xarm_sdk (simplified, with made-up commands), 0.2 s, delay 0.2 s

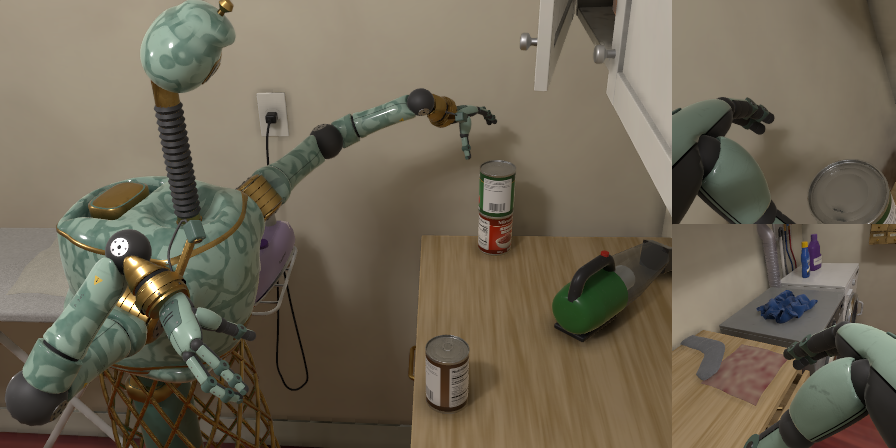R 336 -314 1250, 72 30 -63, 37 -93 -2, 81, tips 13 -10 103, 18 89 104, 3 90 105. L 405 622 1146, 41 19 -89, -20 -94 -29, 81, tips 13 24 96, 18 -102 96, 3 -103 97. Camera 743 -894 1830, -37 79 -50, 92 39 -7
right.set_servo_cartesian([336.3, -313.8, 1250.1, -178.6, -50.7, 20.6])
right.set_gripper_position(850)
right.move_thumb(12.6, -10.3, 103.3)
right.move_index(17.8, 89.0, 104.3)
right.move_middle(3.4, 89.6, 105.3)
left.set_servo_cartesian([405.0, 621.8, 1145.7, -162.3, -20.1, -18.1])
left.set_gripper_position(850)
left.move_thumb(12.5, 23.6, 95.6)
left.move_index(18.0, -102.5, 96.0)
left.move_middle(3.2, -102.6, 97.0)

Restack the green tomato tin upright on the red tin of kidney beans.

right.set_servo_cartesian([336.5, -313.6, 1250.2, -178.5, -50.8, 20.5])
left.set_servo_cartesian([402.6, 616.9, 1150.1, -162.4, -20.1, -18.1])
left.set_gripper_position(845)
left.move_thumb(12.4, 24.0, 95.5)
left.move_index(17.2, -103.2, 95.3)
left.move_middle(3.3, -102.7, 96.7)
